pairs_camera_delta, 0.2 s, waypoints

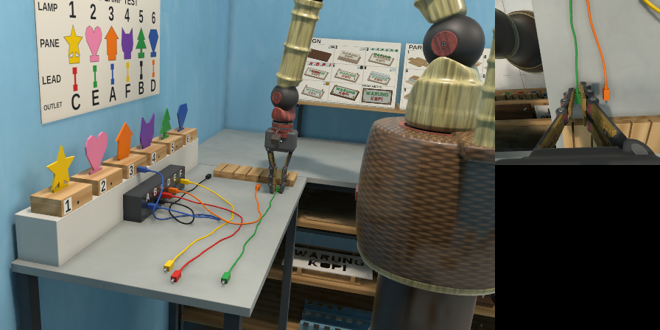R 92 67 1457, -6 96 27, -97 -12 22, 12. Base. Camera 471, 6 -96 -27

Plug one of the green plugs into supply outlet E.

position x=+0 y=-5 z=-2 rotation rx=+0.0 ry=-0.9 rz=-0.3 grip=-12
